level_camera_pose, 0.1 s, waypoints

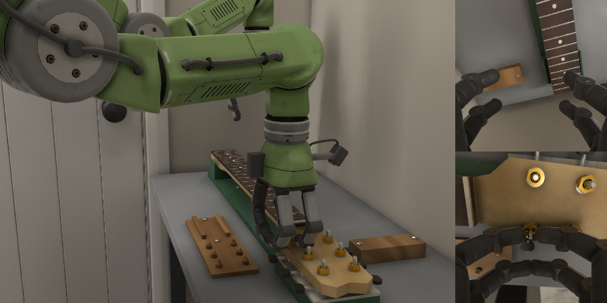R 76 308 695, 0 100 0, 34 0 -94, 7, tips 19 -11 131, 18 12 131, -18 6 129, -18 -6 129. L 61 207 1162, 0 100 0, -100 0 3, 66, tips 19 41 146, 18 -41 146, -18 -41 146, -18 41 146. Base. Camera 1222, 0 24 97, 100 0 0
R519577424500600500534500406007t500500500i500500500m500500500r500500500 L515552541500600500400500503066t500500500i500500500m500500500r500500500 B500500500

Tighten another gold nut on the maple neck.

R519577424499600500522500402000t500514491i500478485m500483488r500517488 Li500499500m500499500r500501500 B501501500
